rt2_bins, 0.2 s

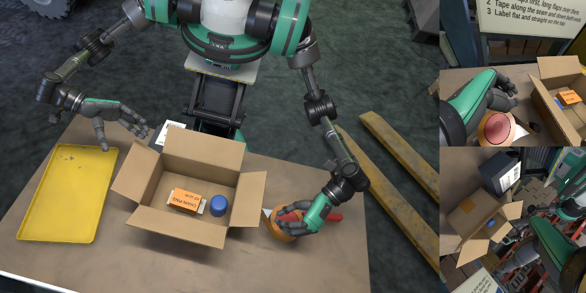R 521 -151 254, 55 78 -28, -81 43 -39, 96, tips 15 -12 123, 21 106 124, 4 106 126, -13 107 122, -28 103 103. L 570 311 152, 1 -71 -70, -100 -2 0, 8, tips 15 -35 125, 21 -58 126, 4 -58 125, -12 -59 122, -28 -61 109. Base. Camera 881 155 875, -56 -8 -83, -25 96 8

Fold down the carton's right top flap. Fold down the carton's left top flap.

0 126 127 124 134 153 115 0 128 128 128 128 128 128 128 128 128 128 128 128 128 128 128 128 128 128 128 128 128 234 128 128 128 128 128 128 128 128 128 128 128 128 128 128 128 128 128 128
